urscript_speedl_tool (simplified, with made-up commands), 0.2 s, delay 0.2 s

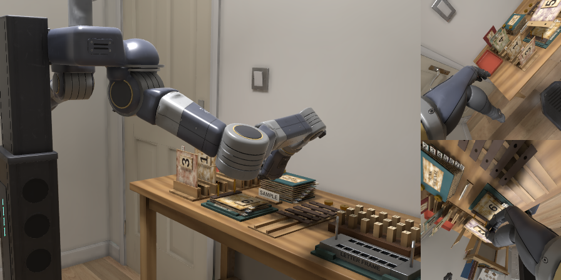R 135 296 1296, -64 11 76, 7 99 -9, 0, tips 16 41 123, 23 54 125, 6 52 125, -9 35 64, -21 41 53. L -266 184 1585, -10 99 -7, -92 -12 -37, 96, tips 15 12 123, 21 -106 124, 4 -106 125, -13 -107 122, -28 -104 102. Base. Camera 443, 0 18 98, 100 -2 0

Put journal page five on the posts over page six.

right: speedl(in_tool([-0.001, 0.023, 0.005, 0.00, 0.00, 0.00]), a=5)
right: rq_move(255)
right: set_thumb([0.000, 0.000, 0.000])
right: set_index([0.000, 0.000, 0.000])
right: set_middle([0.000, 0.000, 0.000])
right: set_ring([0.000, 0.000, 0.000])
right: set_little([0.000, 0.000, 0.000])
left: speedl(in_tool([0.000, 0.000, 0.000, 0.00, 0.00, 0.00]), a=5)
left: rq_move(0)
left: set_thumb([0.000, 0.000, 0.000])
left: set_index([0.000, 0.000, 0.000])
left: set_middle([0.000, 0.000, 0.000])
left: set_ring([0.000, 0.000, 0.000])
left: set_little([0.000, 0.000, 0.000])
set_base([0.000, 0.000, 0.00])
